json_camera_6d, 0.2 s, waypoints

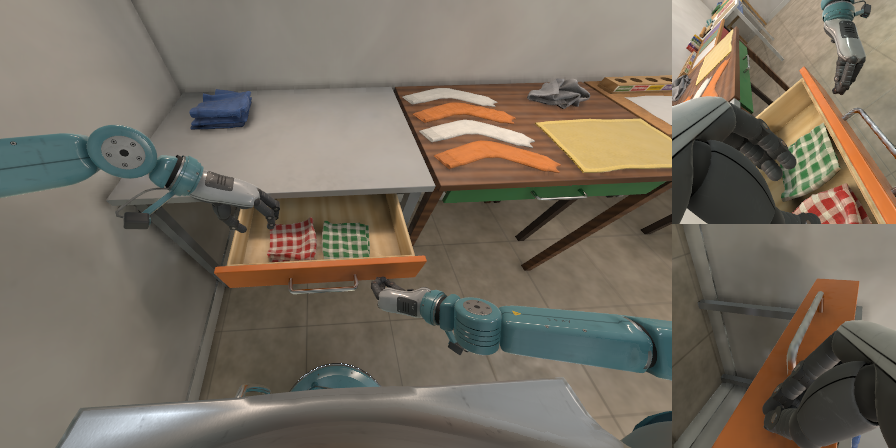R 125 153 569, -4 -19 98, -100 4 -3, 0, tips 13 43 123, 19 51 125, 4 50 124. L -166 2 462, 9 57 82, -98 20 -4, 42, tips 15 -18 124, 21 -75 126, 4 -75 125. Base. Head -3 54. Camera 1295, 0 -58 -81
{"right": {"position": [0.125, 0.153, 0.569], "rotation": [0.038, 0.982, 0.187, -0.999, 0.044, -0.031], "gripper": 0.000, "thumb": [0.013, 0.043, 0.123], "index": [0.019, 0.051, 0.125], "middle": [0.004, 0.050, 0.124]}, "left": {"position": [-0.166, 0.002, 0.462], "rotation": [0.186, 0.798, -0.573, -0.978, 0.203, -0.035], "gripper": 0.042, "thumb": [0.015, -0.018, 0.124], "index": [0.021, -0.075, 0.126], "middle": [0.004, -0.075, 0.125]}, "base": [0.000, 0.000, 0.000], "head": [-0.051, 0.949]}

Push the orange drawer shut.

{"right": {"position": [0.125, 0.153, 0.575], "rotation": [0.031, 0.946, 0.322, -0.999, 0.044, -0.032], "gripper": 0.000, "thumb": [0.015, 0.044, 0.123], "index": [0.021, 0.049, 0.124], "middle": [0.004, 0.051, 0.125]}, "left": {"position": [-0.166, 0.002, 0.462], "rotation": [0.186, 0.798, -0.573, -0.979, 0.203, -0.036], "gripper": 0.042, "thumb": [0.015, -0.018, 0.124], "index": [0.021, -0.075, 0.126], "middle": [0.004, -0.076, 0.125]}, "base": [0.000, 0.000, 0.000], "head": [-0.051, 0.948]}
